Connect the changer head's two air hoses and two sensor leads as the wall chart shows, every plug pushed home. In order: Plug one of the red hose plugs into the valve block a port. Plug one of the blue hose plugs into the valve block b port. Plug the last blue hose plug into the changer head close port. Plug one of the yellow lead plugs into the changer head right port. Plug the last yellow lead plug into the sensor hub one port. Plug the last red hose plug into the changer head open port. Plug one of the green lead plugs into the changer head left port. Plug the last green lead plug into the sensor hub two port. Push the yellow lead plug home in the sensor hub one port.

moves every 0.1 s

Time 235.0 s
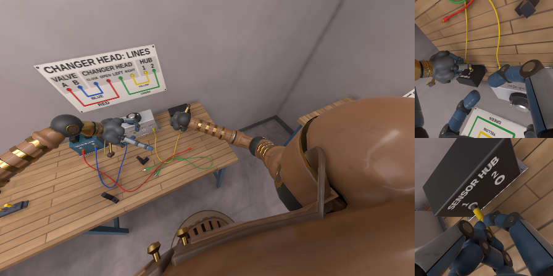C554 R444690418471574561532567433000t500528637i509504677m500477592r489504678e562649340 L400651362539579548450562439025t500522663i646500658m500477663r355500659e329593234

Rt500506486i485501491r515501491
hold
Ri507500501r493500501
Rt500506488i507502501r493502501
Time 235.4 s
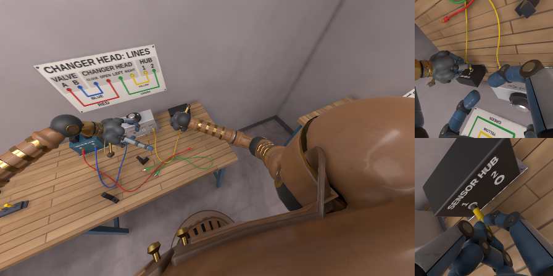C554 R444690418471574561532567433000t500528637i511504677m500477593r487503678e562649340 L400651362539579548450562439025t500522663i646500658m500477663r355500659e329593234

Ri507504501r493504501
Ri507500501r493500501
R501499499t500507487i507497500r493497500
Rt500507486i507495500r493495500
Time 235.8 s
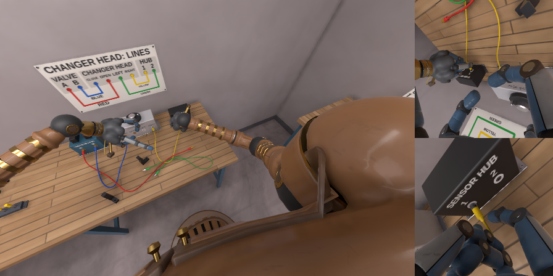C554 R444690418471574560532567433000t500528637i519504678m500477592r479503679e562650340 L400651363539579548450562439025t500522663i646500658m500477663r355500659e329593234

Rt500506485i507496500r493496500
Ri508497500r493498500
Ri508499501
hold
